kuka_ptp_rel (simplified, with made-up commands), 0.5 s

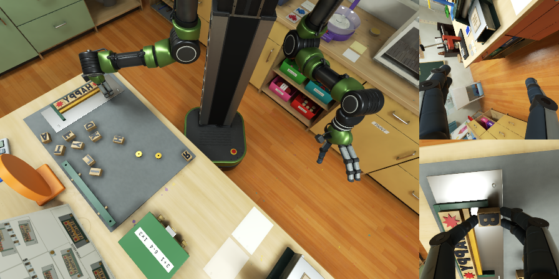R joints 83 -5 88 -36 -62 -116, 72 -603 48, -1 1 -100, 71 70 0, 35, tips 0 -26 145, 12 26 146, -12 26 146. L joints 10 -12 124 0 -100 -1, 495 295 251, 77 14 -62, -61 -9 -78, 126, tips 0 75 145, 12 -74 147, -12 -74 147. Torso joints 766. Base. Camera 679 -203 869, -41 10 -91, 2 99 10

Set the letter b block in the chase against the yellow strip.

R: PTP_REL {A1 0.34, A2 0.05, A3 -1.47, A4 -0.37, A5 1.35, A6 0.65}
R: GRIP(20.5)
